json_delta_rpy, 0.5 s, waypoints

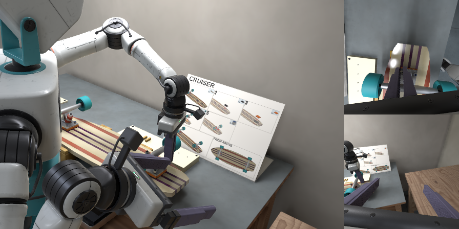R 365 -339 333, 81 41 -43, 36 -91 -19, 128. L 473 62 116, -1 1 -100, -62 -79 0, 9. Base. Camera 151 -827 748, 30 84 -44, 95 -30 8

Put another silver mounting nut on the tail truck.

{"right": {"position": {"x": -0.1, "y": 0.1, "z": 0.0}}, "left": {"position": {"x": -8.3, "y": 4.2, "z": -11.1}, "rotation": {"roll": -0.1, "pitch": 0.0, "yaw": 0.7}, "grip": 0.05}, "base": {"forward": -0.1, "left": 0.0, "turn_left": 0.0}}
